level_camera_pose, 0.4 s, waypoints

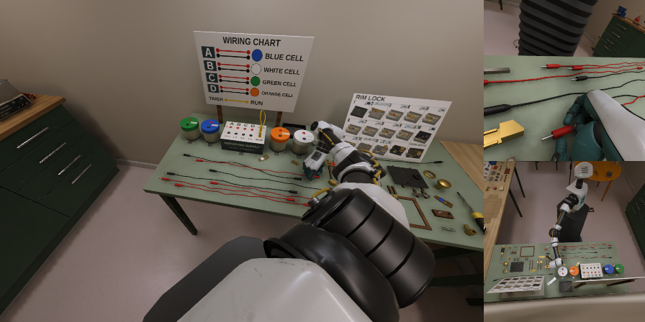R 354 661 437, 16 96 -22, -82 0 -57, 13, tips 17 25 106, 18 61 108, 6 44 74, -10 40 66, -22 39 60. Base. Head -38 50. Camera 657, 0 77 64, 100 0 0
R589665359516596478418500443013t500500500i500500500m500500500r500500500l500500500 B500500500 E500500

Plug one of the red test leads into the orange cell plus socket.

R589665359516596478418500443010t500499500i501492500
